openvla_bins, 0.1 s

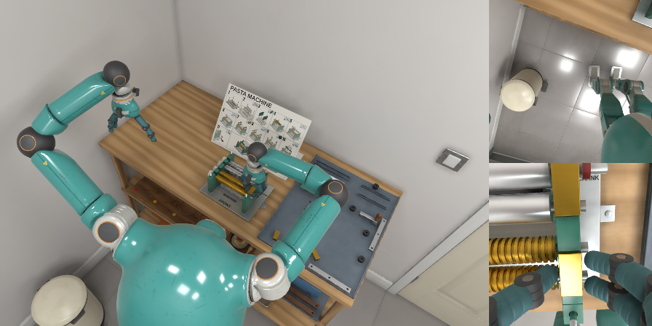R 29 108 1369, -6 62 78, 83 47 -31, 21, tips 0 -19 146, 12 19 146, -12 19 147. L -375 -103 1137, -6 63 77, 95 27 -14, 126, tips 0 75 145, 12 -74 147, -12 -74 147. Base. Camera 1249, 6 -63 -78

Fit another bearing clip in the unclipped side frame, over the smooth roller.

128 128 128 128 128 128 52 128 128 128 128 128 128 128 128 128 128 128 128 128 128 128 255 128 128 128 128 128 128 128 128 128 128 128 128
